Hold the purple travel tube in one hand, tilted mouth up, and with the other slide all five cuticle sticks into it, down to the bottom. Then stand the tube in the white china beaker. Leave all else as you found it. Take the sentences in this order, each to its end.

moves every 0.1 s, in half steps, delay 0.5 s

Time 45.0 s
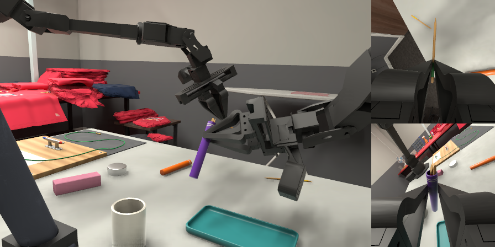C512 R511526368406521526534560573014 L527529413545588516416548473003

L487380420547570491500
L483404425540560491500
L483432437527544492500
L481460450517530492500
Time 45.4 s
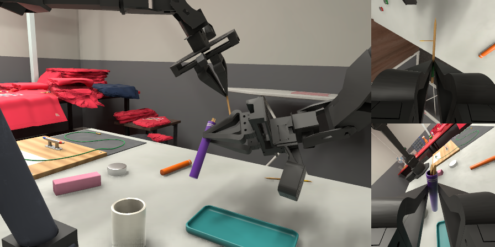C512 R511526368406521526534560573014 L526512399553583518418545536003

L484474467510516492500
L486478478
hold
L492464490
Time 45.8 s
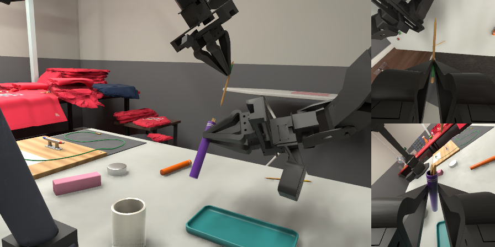C512 R511526368406521526534560573014 L524501387559579516439530573003

L493460493500500490500
hold
hold
L497466493
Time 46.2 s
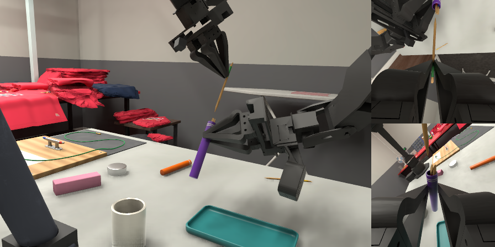C512 R511526368406521526534560573014 L523503382560579515446526580003

L498470489500500493500
L496468488
L494464488
L492468487500502490500
L491474489
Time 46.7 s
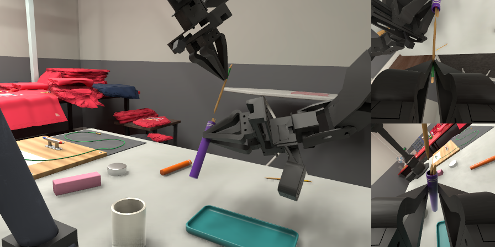C512 R511526368406521526534560573014 L522503381560579515446526580003

L489478485500500490500
L488482482
L485490475
L483498471
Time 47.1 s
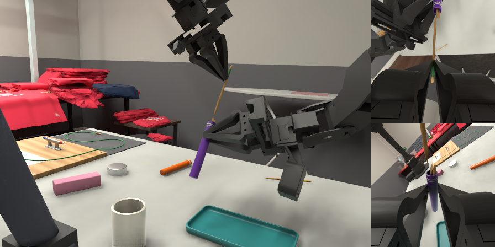C512 R511526368406521526534560573014 L522504380560579515446526580003

L482502470498502492500
L482504473
L484500474
L484496477
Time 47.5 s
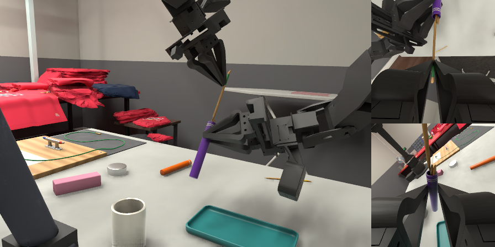C512 R511526368406521526534560573014 L521506379560579515446526580003

L486498478
L488496479
L492486487
hold
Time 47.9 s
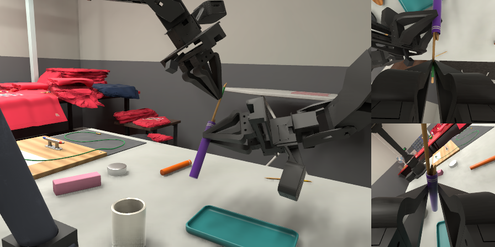C512 R511526368406521526534560573014 L519513376560579514446526580003

hold
hold
L498464499498500492513
L498460499500500490519
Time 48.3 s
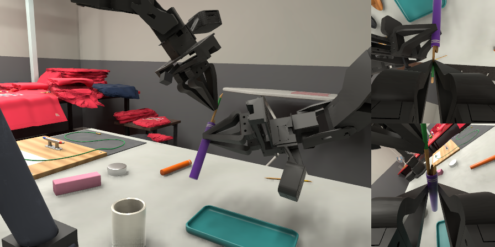C512 R511527368406522525534560573014 L517517373560578514447527580003

L501444506500502490500
L504428515501502488500
L519424535505508489500
L544426557510512490500
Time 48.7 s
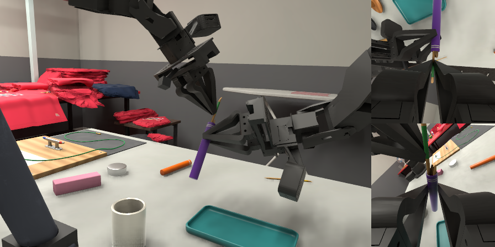C512 R511527368406522526534560573014 L517518372560579514447527580003

L572448579513518487500
L596486593517520490500
L612520594518524488500
L620540590519524486500
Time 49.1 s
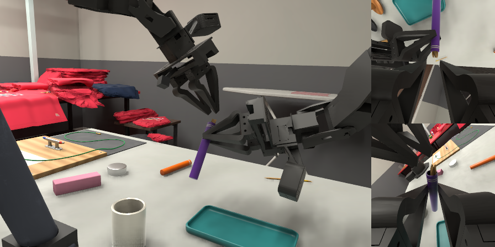C512 R511527368406522526534560573014 L517516373560579513449525582022

L619554582519526486500
L614566574521526488500
L609576568522526486500
L605586562522526486500
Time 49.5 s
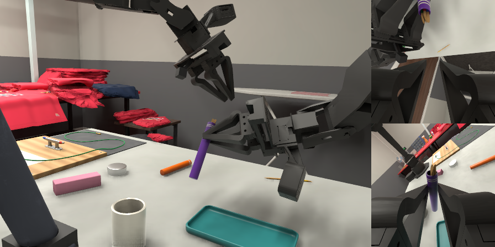C512 R511527368406522526534560573014 L527514383563576513458520589022

L589584554519524486500
L573576543516522487500
L550548530512516489500
L534518518508510488500
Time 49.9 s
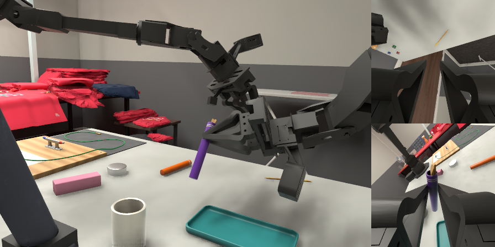C512 R511527368406522526534560573014 L546530397567573511475509596022

L520488509
hold
hold
hold
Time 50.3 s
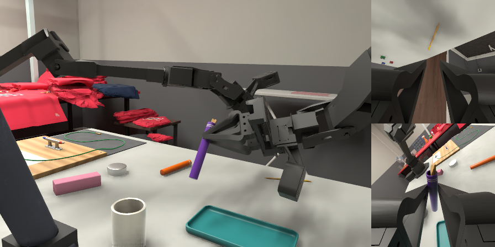C512 R511527368406522526534560573014 L557549403570571509488500599022

L505474506502500494500
hold
L504476505
L503490499502502497500
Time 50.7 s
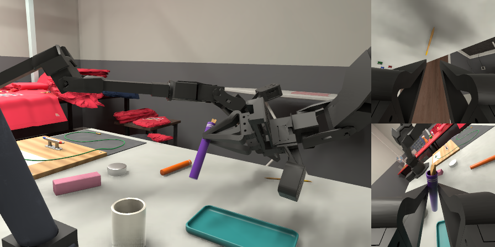C512 R511527368406522526534560573014 L559551404572569508490499599022

L499508494503502499500
L500524490503504499500
L500538486
L501540484
L504534483502504497500
L506520487
L507506490
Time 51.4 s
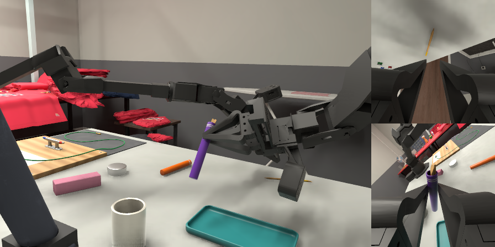C512 R511527368406522526534560573014 L559552404572569508490498599022

L506500492
L504500491
L502500489500502500478
hold
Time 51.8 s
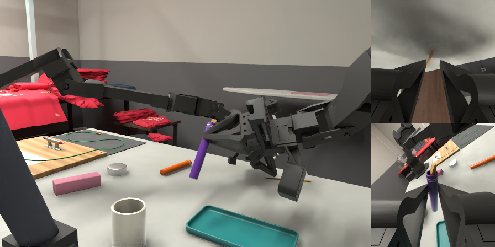C512 R511527368406522526534560573014 L558561403571570508491497600022

hold
hold
hold
hold
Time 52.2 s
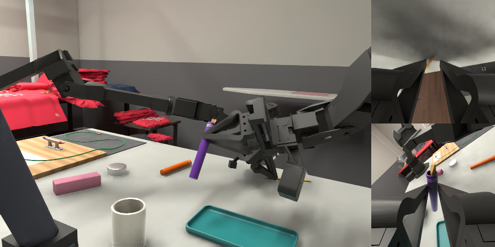C512 R511527368406522526534560573014 L559562403572569508491497600022

L500500510
hold
hold
L487474513502498497500
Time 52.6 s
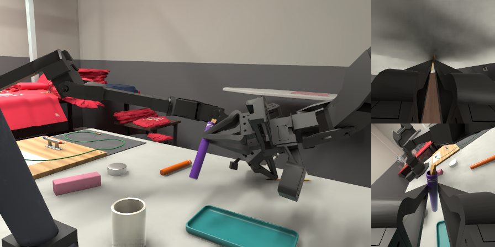C512 R511527368406522526534560573014 L559562401572569507492498600003

L468452515503494492500
L431440523503486492500
L400434529500478493500
L374426520500474490500
L363414508499472487500
L361412490502476487500
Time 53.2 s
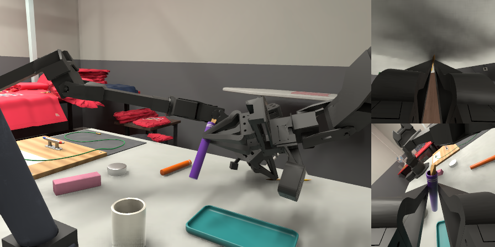C512 R511527368406522526534560573014 L559562401572569507492498600003

L362424471502478489500
L364440455505482493500
L365450446507480497500
L363462442509478497500
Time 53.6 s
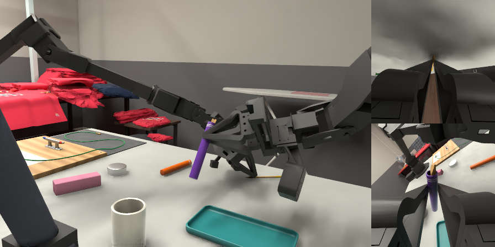C512 R511527368406522526534560573014 L545561403570570514482499598003

L363472442509474497500
L369484439508472496500
L381496440508472496500
L401516449507474497500
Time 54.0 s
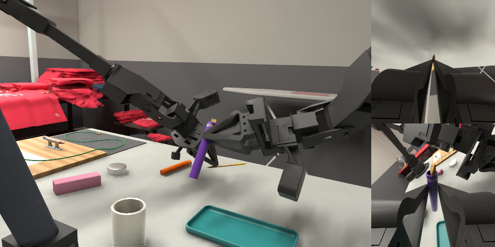C512 R511527368406522526534560573014 L522554401568569524463504593003

L421530460507478497500
L448528474504484498500
L469524486504490498500
L486516493
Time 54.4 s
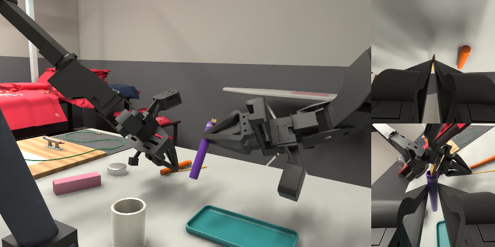C512 R511527368406522526534560573014 L499554392562569536449502586003

hold
hold
L469514496497504508519
L452512499496506509500
